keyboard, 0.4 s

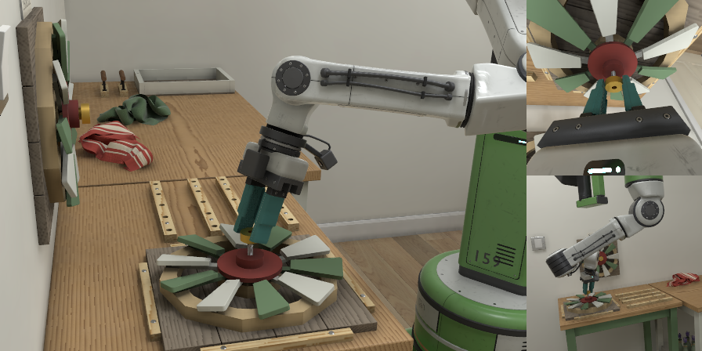R -7 383 839, -29 93 -23, 61 0 -79, 30. Base. Camera 483, 1 33 94, 100 -2 0

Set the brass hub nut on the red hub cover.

> d1 f6 s1 x20
